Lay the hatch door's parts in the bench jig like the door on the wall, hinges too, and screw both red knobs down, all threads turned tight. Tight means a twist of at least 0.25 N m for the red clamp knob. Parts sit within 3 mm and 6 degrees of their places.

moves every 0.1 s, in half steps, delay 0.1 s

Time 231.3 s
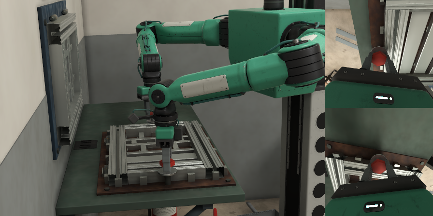C515 R489629697501600500592499538038e485554788 L499628566501600500517500598037e582550533

hold
R502498501500500500500
hold
R502498501500492500500 L503498502500492500500e493494503
R502498501500456500500 L502498501500454500500e493494503
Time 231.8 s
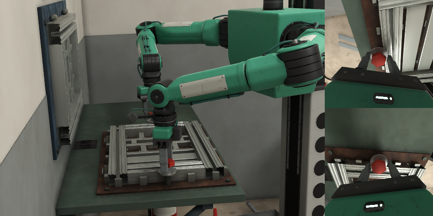C515 R489629698501600500593499535052e485554789 L499628566501600500521500598051e582549533

R502498501500416500500e496488495 L502498501500414500500
R502498501499392502500 L502498501499392502500
R502498501499388502500 L503498499499388502500e500498500
R502498501500388500500 L502496501500388500500
R502498501500388500500 L502498501502388501500
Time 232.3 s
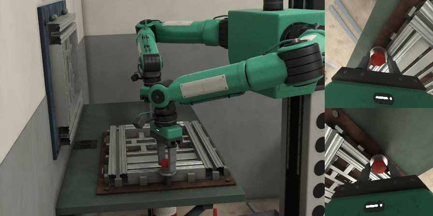C515 R489629698501600500541500591052e484553788 L499628566500600500445500584051e582549533

R502500501500388500500e496496495 L502500501502388501500
R502498501500386500500 L500498500500386500500
R503498499500386500500e495490492 L502498501500386500500e496494502
R502498501500388500500 L502498501500388500500
R500498500500390500500 L502496501500390500500
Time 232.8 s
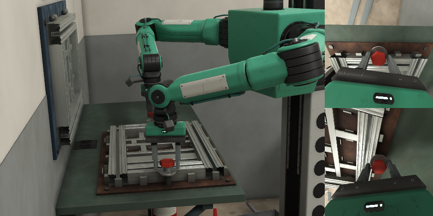C515 R489629698501600500444501583052e484551788 L499628566500600500400500498051e582549533

R502498501500388500500e497490493 L502498501500388500500
R502500501499388502500 L502500501500388500500
R502498501499388502500 L503498499500388500500e493498503
R502500501500388500500 L503498499500386500500
R502498501500388500500e497488493 L502496501499388502500
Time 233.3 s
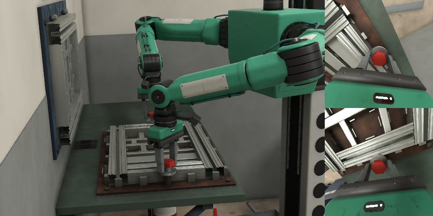C515 R489629698501600500401501488052e484549787 L499627566500600500457500410051e582548533

R502498501500386500500 L502500501500388500500
R503498499500388500500 L502498501500388500500
R503500499500388500500 L502500501500388500500e493500503
R502498501499388502500e499494495 L502498501500388500500
R502498501499388502500 L502498501500388500500
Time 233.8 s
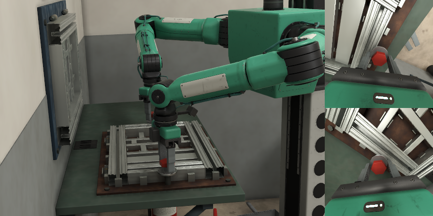C515 R489629697501600500449501414052e483547786 L499628566500600500544500410051e582548533

R502498501500388500500e498492496 L502498501500388500500
R502498501500388500500 L502498501500388500500
R500498500500388500500e498492496 L502498501500388500500
R502498501500388500500 L503498499500388500500
R502498501500394500500e499490495 L503498499500394500500e493496500
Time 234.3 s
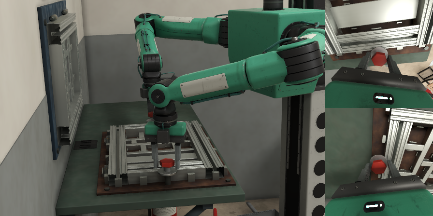C515 R489629698501600500554500416052e483545786 L499628566500600500600500500051e582548533

R502498501500434500500 L502498501500432500500
R502498501500474500495 L501498503500474500495
hold
L502498501500500500495
R503498499499500502495
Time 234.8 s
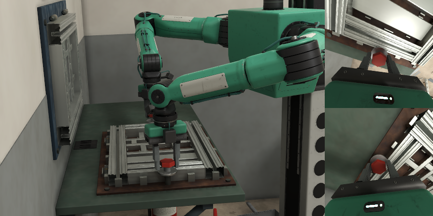C515 R489629698501600500576500435047e483544785 L499628566500600500595500530041e582548533

L503498499500500500495
R502498501500500500495
L500498500500502500495
R503500499500500500495
hold
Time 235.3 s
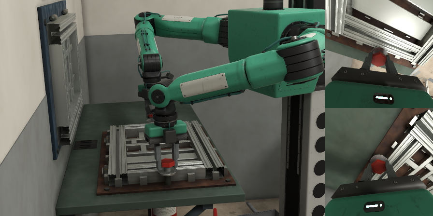C515 R489629698501600500576500435038e483544785 L499628566500600500596500529037e582548533

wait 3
R503500499498544499500 L501498498500532500500
R503500499498588499500 L501498498500564500500
R503500499498610499500e500504500 L501498498499580502500
R503500499498610499500 L501498498499584502500
R503500499498610499500 L501498498499584502500
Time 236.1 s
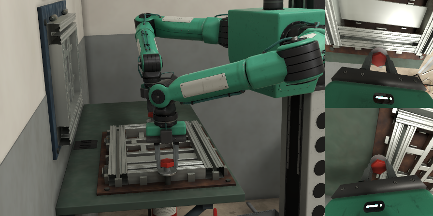C515 R489629698501600500537500407038e483545786 L499628566500600500600500494037e582548533

R503500499498610499500 L498498499499584502500e493496503
R503500499498610499500 L498498499499584502500
R503500499498612499500e501506503 L498498499499584502500
R503500499498612499500 L498498499499584502500
R503500499500610500500 L498498499499582502500
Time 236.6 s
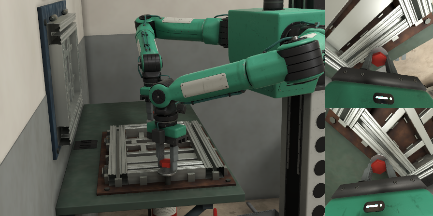C515 R489629698501600500442500418038e484547786 L499628566500600500569500428037e582548533

R503500499500610500500e499508502 L498498499499584502500
R503500499500610500500 L497498501499584502500
R503500499500610500500 L497498501499584502500
R503500499498608499500e501506503 L497498501500582500500
R503500499498596499500 L497498501500580500500
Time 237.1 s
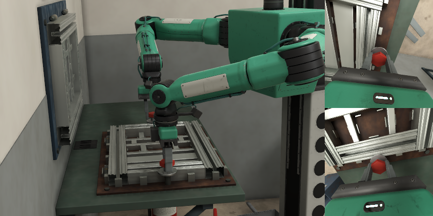C515 R489629698501600500401501512038e484549787 L499628566500600500496500400037e583549533

R503500499500580500500 L496498502499576502500
R503500499500566500500 L496498502501568503500
R503500499500558500500 L498498503501558503500e493496503
R503500499500548500500 L498498503501550503500
R503500499498542499500e500500500 L498498503502542501500
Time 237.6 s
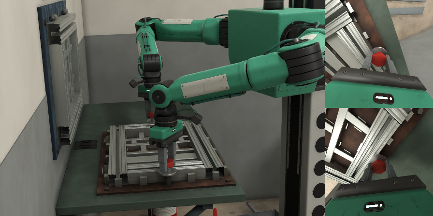C515 R489629698501600500429500570038e484551788 L499628566500600500441500419037e582548533

R503500499498536499500 L498498503502538501500
R503500499500530500500 L498498503500534500500
R503500499500524500500 L498498503500528500500
R503500499500520500500 L498498503502524501500
R503500499498514499500 L498498503501518503500
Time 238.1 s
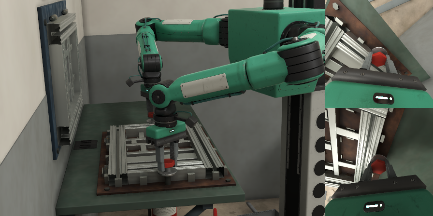C515 R489629698501600500451500587038e484551788 L499628566500600499421500439037e582548533

R503500499498508499500 L498498503501512503500
R503500499500506500500 L498498503499508502500
R503500499500506500500 L498498503502508501500
R503500499500508500500 L498498503502510501500
hold
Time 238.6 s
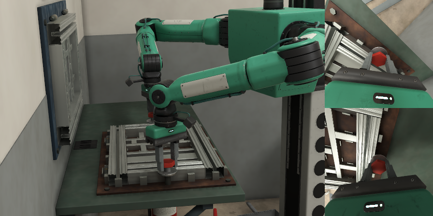C515 R489629698500600500456500590038e484551788 L499628566500600500417500444037e582548533

hold
R502498501500500500500 L502498501500500500500
hold
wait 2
R502498501500500500517 L502498501500500500516
hold
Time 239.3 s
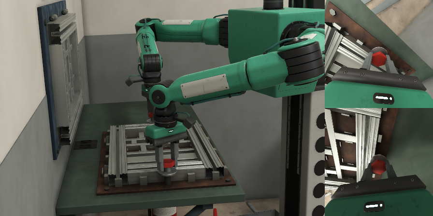C515 R489629698500600500457500590050e484551788 L499628566500600500417500445046e582548533

hold
hold
hold
R502478501498504499500 L500478500499506502500
R502454501 L500452500
R501428510 L500426493
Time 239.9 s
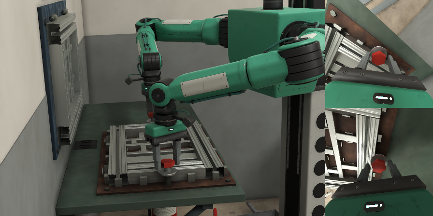C515 R489626698501600499459501591055e484551788 L499625566500600500415500447053e583548532

R498414522500500500526 L502414480500500500526
R494410545 L502410454
R491416569e550468565 L502414431
R487422583 L501422417e522474495
R488428586 L499428416e515474498
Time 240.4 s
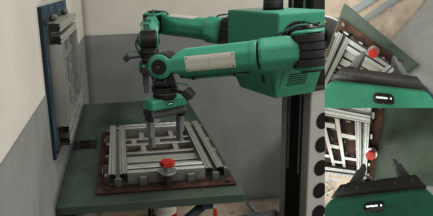C515 R486603711501600499459501591081e495542804 L499602553500600500415500447079e590540531

R490442571 L498440429
R492460551 L500458449
R495476527 L500476472500498500500
hold
R501498503502498501500
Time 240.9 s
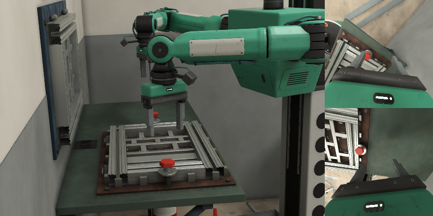C515 R484594722501600499459501591081e504541813 L499593541500600501416500446079e592537530

hold
L503498499
hold
R503498499
hold
hold
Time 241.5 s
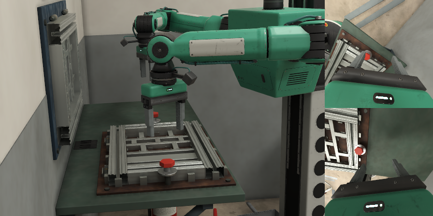C515 R484594722501600500458500591081e504541813 L499593541500600500416500446079e592537530

hold
hold
hold
hold
hold
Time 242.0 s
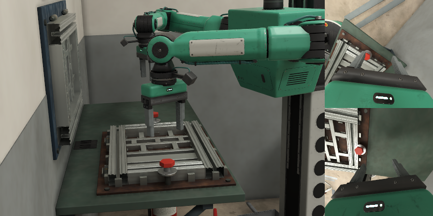C515 R484594722501600500458500591081e504541813 L499593541500600500416500446079e592537530

hold
hold
hold
hold
hold
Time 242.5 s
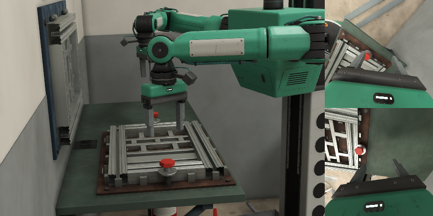C515 R484594722501600500458500591081e504541813 L499593541500600500416500446079e592537530

done
